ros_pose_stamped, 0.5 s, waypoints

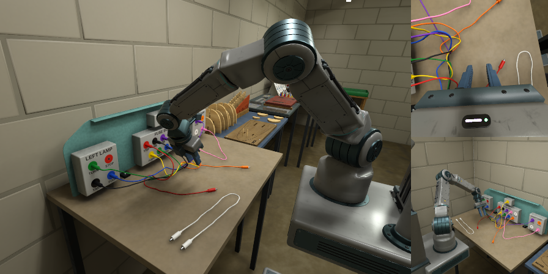R 530 101 114, -7 -50 -86, -99 15 0, 30. Base. Camera 173 723 492, 42 -83 -37, -88 -46 4
pose: {position: {x: 0.5302, y: 0.1013, z: 0.1140}, orientation: {x: 0.627, y: -0.734, z: 0.171, w: 0.197}}
gripper: {position: 0.0296}
base: {forward: 0.0000, left: 0.0000, turn_left: 0.000}

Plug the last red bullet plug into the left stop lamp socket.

pose: {position: {x: 0.4599, y: 0.1016, z: 0.0717}, orientation: {x: 0.394, y: -0.882, z: 0.109, w: 0.236}}
base: {forward: 0.0001, left: 0.0000, turn_left: 0.000}
